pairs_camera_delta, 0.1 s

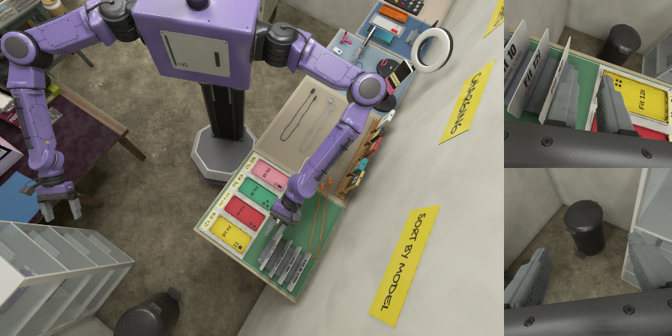R -682 174 822, 6 96 26, -99 8 -7, 85. L 70 233 803, -44 84 30, -88 -47 1, 24. Base. Camera 978, 5 -32 -95

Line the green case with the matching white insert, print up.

R: position x=+0 y=+0 z=+0 | L: position x=-3 y=+63 z=-4 rotation rx=-2.5 ry=+4.2 rz=+5.3 | base forward=+0 left=+0 turn_left=+0.0
